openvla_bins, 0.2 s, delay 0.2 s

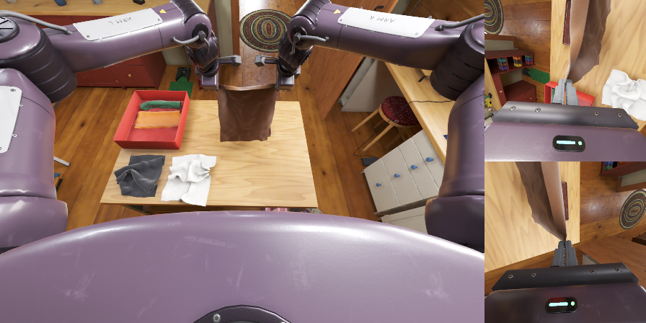R 137 -291 657, 0 -1 100, 0 -100 -1, 2. L -103 -291 656, 0 -1 100, 0 100 1, 3. Base. Head 0 63. Camera 838, 0 -46 -89

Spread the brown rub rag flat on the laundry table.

128 127 131 128 128 128 7 128 127 131 128 128 128 8 128 128 128 128 128
